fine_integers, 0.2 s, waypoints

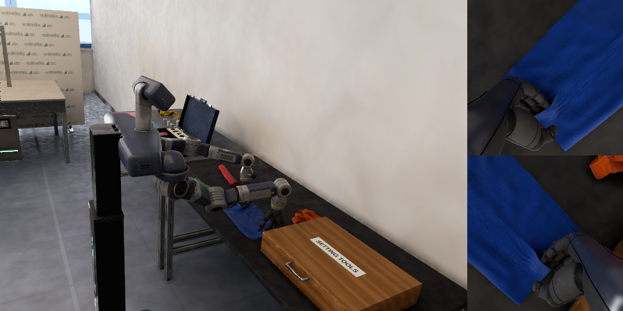R 551 -132 880, -64 0 -77, 75 17 -63, 24, tips 15 27 124, 21 66 125, 4 66 125, -12 67 121, -28 69 109. L 551 123 880, -64 0 -77, -75 17 63, 24, tips 15 -27 124, 21 -66 125, 4 -66 126, -13 -67 122, -28 -69 110. Base. Camera -288 -1385 1799, 43 83 -35, 90 -43 8
55078,-13224,88024,-16373,-19467,5984,2432,1525,2689,12409,2080,6622,12500,415,6619,12497,-1216,6682,12118,-2797,6916,10948,55108,12335,88023,16344,-19481,-5947,2408,1506,-2717,12435,2091,-6619,12533,377,-6632,12550,-1273,-6691,12164,-2801,-6882,10958,0,0,0

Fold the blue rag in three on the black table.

55522,-13182,87954,-16405,-19520,5911,2412,1521,2701,12408,2104,6657,12490,415,6688,12500,-1214,6689,12115,-2816,6903,10968,55678,12303,88039,16399,-19534,-5915,2405,1503,-2730,12434,2078,-6671,12530,375,-6692,12529,-1240,-6689,12142,-2796,-6902,10960,4,16,1
